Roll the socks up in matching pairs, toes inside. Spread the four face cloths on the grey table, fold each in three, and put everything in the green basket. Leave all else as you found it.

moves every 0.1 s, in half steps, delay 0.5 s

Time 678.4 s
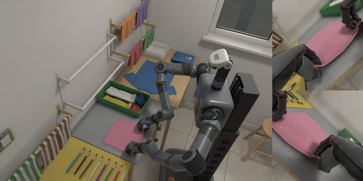C544 R532837494494600501404494527011t517536622i525562624m506566624r486562621e560753570 L514837448494600503584507446010t518463621i525438623m506435623r486437621e576736375

R497502502t500497501i500502501r500502500 L498502501500498500500t500503501i500497501m500500501r500499500
R495502503501500502500t500496501r500504500 L495504503501498502500t500504501m500499501r500496500
R492502502t500496501i500502501r500505500 L493504504t500505500r499494500
R492504502t499500500i500499500m500499501r500502500 L495504503501500502500t500501500i500501500m500501500r500498500
R492504502501500502500t500504499m500500501r500496500 L493504504m500502500
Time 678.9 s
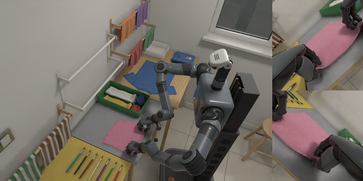C544 R532837494494600501404494527015t517533623i525563624m506565624r486560621e560753570 L514837448494600503584507446013t517467623i525438624m506436624r486440621e576736375

R492504502t501511498i500495499m500499500 L495504503503500501500t500496500m500501500r500505500
R492504502t502519494i499491497m500497498 L495504503t501487497i500506498m500502499r500505500
R494504501499500498500t503525490i499487495m500494497 L494506501500500500500t502477493i499511497m500505498
R497502502t503525488i499485494m500493497r500499500 L495504503t504470487i499516494m500508497r500503500
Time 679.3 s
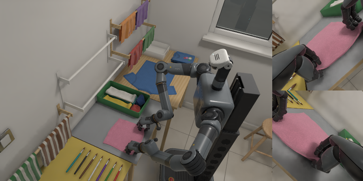C544 R531836494493600501404493527019t517529624i525564625m506564624r486564621e560753570 L513837449492600504584509446018t517471623i525437625m506436625r486436621e575737375

R497500502499500498500t503524489m500493498 L497500502499500498500t503476489i499513495m500507498
R497500502 Lt503478489i499514494m500507497r500502500
R497500502499500498500t503524488i499486495r500499500 L497502502t503478489r500502500
R496500500t503524488i499484495m500493498r500498500 L497502502499500498500t503477488i499515494m500508497r500502500
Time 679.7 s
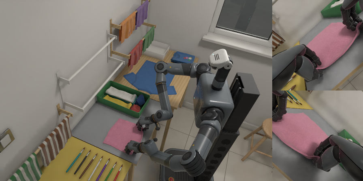C544 R529837495493600502404493527004t518540621i525559623m506562623r486559621e560753570 L512837449492600505584509446003t517460621i525442623m506439623r486441621e575738375

R496500500501500497500t503525488i499484494e497492495 Lt503477489
Rm500492498r500498500 Lr500502500
R500502500t504526487i499484493m500492497r500498500 Li499516494
Lt503476488m500508497
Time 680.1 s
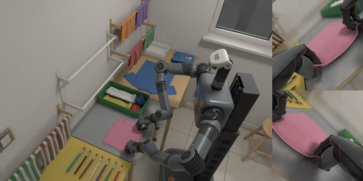C544 R529837495494600501404494527002t518541621i525559623m506561623r486559621e560753571 L511837449493600505584508446000t518458621i524442623m506441623r487443621e574737376

Rm500491497 Li499517493
R500500500499500498500i499483493 L498500501r500501500
R498490501497500495500 L497490502495500496500m500509497
R497478502497500490500t504527487 L493478504492500491500
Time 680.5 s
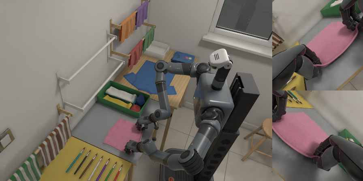C544 R529837495495600501404495527002t517541622i525559624m506560624r487556621e560752570 L511837450494600504584508446000t518457621i525442624m506442623r487445621e574737376

R495472503498500489500r500499500 L490472506493500488500i499517493
R493472504496500489500 L488472507492500486500t503475487r500501500
R492474502496500489500 L488474507490500487500
R492476502497500488500i499482493 L486476508490500487500i499517493
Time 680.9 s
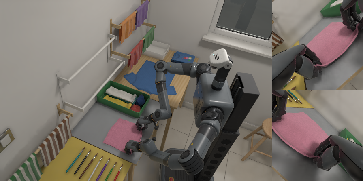C544 R528836495497600500404497527002t517541622i525559624m506560624r487555621e560751571 L511837450495600503584506446000t518457621i524443624m506442624r487446621e573735377

R489478504496500486500 L483480507490500487500e473458537
R485478506494500482500 L482480508489500485500e471460542
R482480508493500481500t504528486m500491497 L480482509488500484500i499517493e469458550
R477482509493500481500r500499500e502478508 L478482510487500482500e468462553
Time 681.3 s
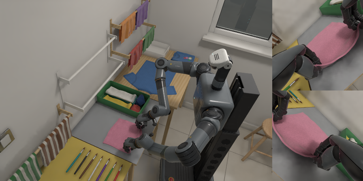C544 R527830496505600498404506527002t517541622i525559624m506560624r487555621e561747574 L509831451505600497584495446000t518458621i524443624m506443624r487447621e567725382

R475486512494500482500 L478486510487500482500m500508496e470474552
R475490510494500482500 L478490510488500484500t504474487i499517493e471488547
R476498511496500481500i499483493 L475498510489500485500r500501500e473502541
R475502512496500481500t504529485 L476504511489500485500e472510539
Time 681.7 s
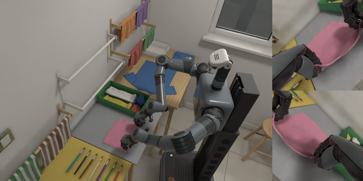C544 R525825497518598494406519527001t517540622i524558624m506559624r487554621e561744577 L505826452515598490583482447000t518458621i524443624m506443624r487447621e561715392

R475510510494500482500 L478510513488500484500m500509496
R475512510494500482500t504530485i499483493 L478510513488498484500i499518492
R478514510494500482500 L478512510489498485500t503473486
R480514509494500482500 L479514512492500486500
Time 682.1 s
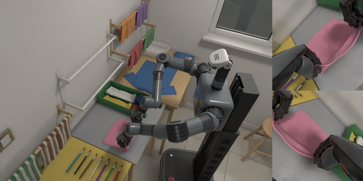C544 R519823499533594491410535526001t517540622i524557624m506558624r487554621e562741578 L500824454529594481579465449000t518458622i524444624m506443624r487448621e555712402

R482514508496500486500m500492497r500499500 L481516511492502486500
R482514508496500489500i499483493 L483516510491500489500
R483518507496500489500 L485518506492500491500
R486520508496500489500 L487520505495500491500
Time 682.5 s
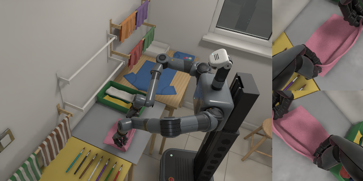C544 R514826501546588487415548524001t517540623i524557624m506558624r487554621e561743576 L495827457540588474574452453000t518458622i524444624m506444624r487448621e548717410

R487522505498500489500m500492497 L485522506495500491500
R489522504498500489500 L488522507492500491500
R494514501 L496514505
R497504502499500498500 L498504501499500498500
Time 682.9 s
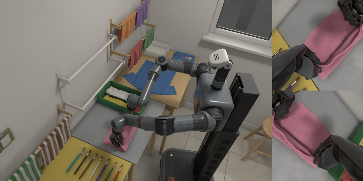C544 R511829503554582484421557523001t517539623i524556624m506557624r487553621e560746574 L492830458548582469569443456000t518458622i524444624m506444624r487448621e544724418

L500500500
hold
hold
hold
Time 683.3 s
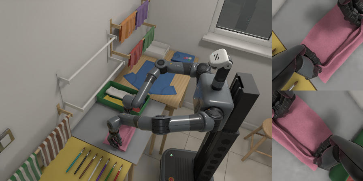C544 R509833504559579483424562522001t517539623i524556624m506557623r487553621e559749570 L490834459553578466566438458000t518458622i524444624m506444624r487448621e542731423

L500498500
Le499494505
hold
hold
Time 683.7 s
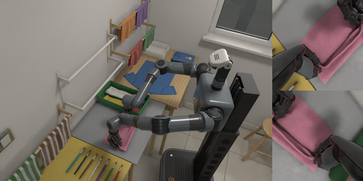C544 R509833504559579483424562522001t517539623i524556624m506557623r487553621e559750570 L490834459553578466566438458000t518458622i524444624m506444624r487448621e542731423

hold
hold
R510500497 L498500501
R518500494 L497500502
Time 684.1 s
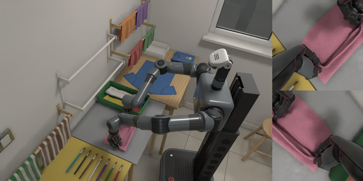C544 R509833504559579483424562522001t517539623i524556624m506557623r487553621e559749570 L490834460552578466566438458000t518458622i524444624m506444624r487448621e542730424

R518500494 L495500503
R513498495 L495500503
R510500497 L495500503
L494500501t504473487
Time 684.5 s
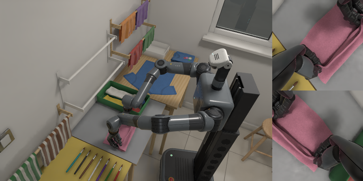C544 R510833503559579483424562522001t517539623i524556624m506557623r487553621e559749570 L490834460552578466566438458000t518458622i524444624m506444624r487448621e542731424

R502498499t503523490i499488495m500494498r500501500e497492499 L497498502501500502500t502480492i499513495m500506498r500498500
R500496500499500503500t501508497i500497499m500499500r500505500 L497498502502500503500t500496499i500503499m500501500r499494500
R498496501500500504500t500494501i500505501m500505501r499508500 L497496502502500503500t499509501i500495500m500495500r499489500
R497494502502500503500t500495501i500504501m500503501r499506500 L497492502502500503500t499508501i500498500m500498500r499494500
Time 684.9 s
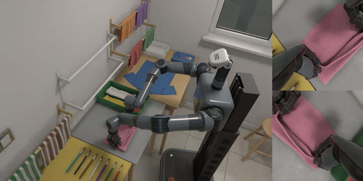C544 R513833502559579483424562522001t517539623i524556624m506557623r487553621e560749571 L488834460553578467566438458000t518458622i524444624m506444624r487448621e542732425

R497494502502500503500t500489501i501509501m500508501r499509500 L497492502502500503500t499514501i501492500m500492500r499492500
R495492503501500506500t500495500i500503500m500502500r500503500 L496492500503500505500t500506501i500497501m500497501r500498500
R493490504503500512500t500493500i501506500m500506500r499507500 L495490503506500510500t500508500i501492500m500492500r499493500
R493486504505500516500t500499500i500500499m500501500r500501500 L493488504509500516500t500502500i500498500m500498500r500498500
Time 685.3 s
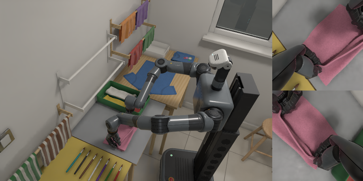C544 R513832502558580483423560522004t516538623i524558624m506558624r487557621e560748572 L487834461551580467567439457001t517460622i524442624m506443624r487443621e542732425

R491482505506500518500t500495500i501506500m500506500r499506500 L490482503512500516500t500506500i501494500m500494500r499493500e508470482
R487480505507500519500t500499500i500501500m500501500r500502500 L487480505512500516500t500502500i500498500m500498500r500498500e508474482
R483478507507500519500t500494500i501507500m500506500r499507500 L483476507512500516500t500506500i501494500m500494500r499494500e508478482
R483478507506500518500 L483478507511500515500
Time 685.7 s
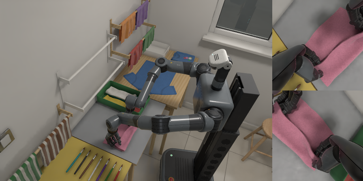C544 R511831503553583484420555523018t516529624i525564625m506564625r486564621e560746573 L486832461547583470570444455018t517471624i525436625m506436625r486436621e542729422

R490486506502500511500 L490486506505500509500
Rr500501500
L500500500
hold
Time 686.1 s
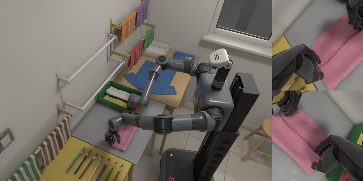C544 R507826504539591489412541525028t516525624i526569625m506569625r485570621e560742575 L482827463535591478577459451029t516476623i526430625m506430624r485430621e544723418

hold
hold
R463504517504500511500t500499500m500501500r500501500 L472504512506500510500t500501500i500499500m500499500r500499500
R426510531507500524500t500498500i500501500m500502500r500502500 L445508525514500520500t500502500i500498500m500498500r500498500
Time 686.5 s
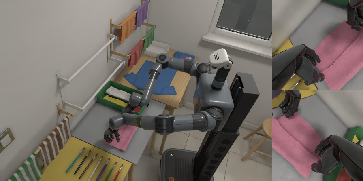C544 R506825505536593489411538525033t516522624i526572624m506572625r485572621e561741576 L481826464532592479578461450034t516478623i526428625m506428624r485428621e545722417

R418512534509500527500 L443512529516500523500
R429514529509500527500t501498500i500502500m500502500 L450514525517500525500t500502500i500498500m500498500r500498500
R452514521507500528500e501510497 L463514517515500526500
R471514514507500528500e502510499 L480514509514500524500e502518487
R487518505506500518500t500499500 L492518507511500515500e503522482
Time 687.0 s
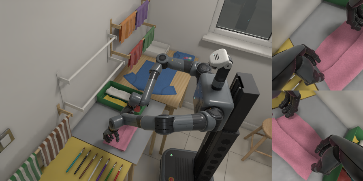C544 R498826508528596491408529526034t516521624i526573624m506573625r485573621e560743575 L475827466526595483580470449035t516479623i526427625m506427624r485427621e544725418

R496524500501500506500 L499524503e500530488
R498526501 L498526501e502526492
R501526502 L500526500e500528496
R500518500 L500518500
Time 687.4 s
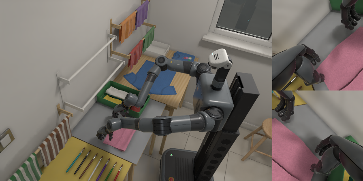C544 R486829513511599497405511527038t517520624i526574624m506574625r485574621e560745574 L467830470510599492584488446039t516481623i526425625m506425624r485425621e543729418

R503514501t500503500i500498500m500497500r500498500 L502514499t501498500i500503500m500502500r500502500
R502508499t500504499i500499500m500499499 L502508499t501495500i500502500m500501500r501506500
R502504499499500498500t500511498i500495499m500497499r500495500 L503508498499500498500t501488498i500506499m500503499
R502502499t500503500i500497500m500497500r500497500 L505508497498500497500t502479495i499511498m500506499
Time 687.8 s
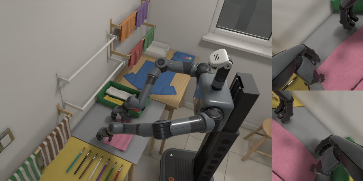C544 R485834514506600498404506528039t517519624i526574624m506575625r485574621e560749573 L466835471506600496584493446039t516481623i526425625m506425624r485425621e543735417

R503502498501500497500t500505499m500498500r500496500 L505506497497500495500t503470490i499518496m500509498r500503500
R504500500501500497500t501515496i499492499m500495499r500497500 L507506496t503474490i499516496m500509498r500503500
R506502499t503528490i499484496m500491497r500496500 L507504496t502482493i499512496m500508498r500504500
R508502498499500498500t503528489i499483495m500490497 L509502495498500497500t501491497i499510497m500507499r500505500
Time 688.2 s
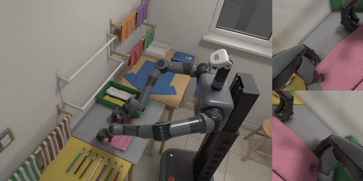C544 R485837514506600498404506528035t517522623i526573624m506573624r485573621e560750573 L466837471505600496584494446036t517478623i526426625m506426624r485428621e543736417

R508498498t502519492i499487496m500492498r500496500 L509500495t500495499r500505500
R504498500499500498500t502513495m500494499r500496500 Lt500498500i499508498m500503500r500505500
Rt501511496r500496500 Lt500501502i500504500m500501501r500505500
Rt501509498i499491498m500496500r500496500 Lt500506504i500501501m500500502r500504500
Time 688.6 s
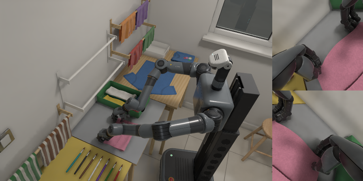C544 R486837513507600498404508527018t517533621i525567624m506569624r486568621e560750573 L467838470507600495584491446000t519451615i525440622m506436622r486433621e543735417

Rt500504500i499493499r500496500 Lt500508504i500499501m500499502r500503500
Rt500500501i500495499m500497500 Lt500508504i500499501r500503500
Rt499497501i500496499r500497500 Lt500507503i500499501r500503500
Rt499496502i500497500m500498500 Lt499515504i501493502m500495502r499494500
